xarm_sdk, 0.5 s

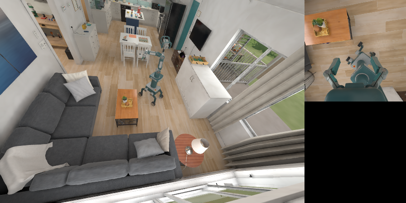R -268 -304 1248, -23 -25 -94, -66 75 -3, 70. Base. Camera 983 -1885 2464, -26 56 -78, 77 61 18
arm.set_servo_cartesian([-267.6, -303.7, 1248.2, -178.0, -19.8, -139.4])
arm.set_gripper_position(850)
base.move(0.0, 0.0, 0.0)

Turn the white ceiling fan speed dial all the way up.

arm.set_servo_cartesian([-268.1, -303.5, 1248.2, -178.0, -19.7, -139.4])
base.move(-139.5, -7.3, 4.6)
